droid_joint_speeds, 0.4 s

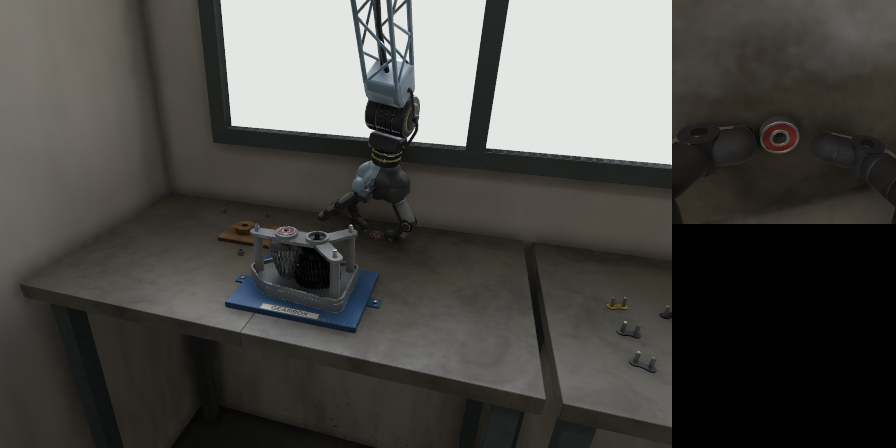R joints -19 87 7 61 0 27 -90, 787 345 11, 4 14 -99, -33 94 12, 38, tips 0 -32 158, 30 124 158, 0 30 160, -30 125 157. Torso joints 834. Camera 147 -300 463, 57 70 -43, 78 -63 1

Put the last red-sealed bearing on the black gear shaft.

[0.00, 0.01, 0.00, -0.02, 0.00, 0.01, 0.00, 0.80, 0.000, 0.013, -0.001, 0.000, 0.000, 0.000, 0.000, -0.013, 0.000, 0.000, 0.000, 0.000, 0.000]
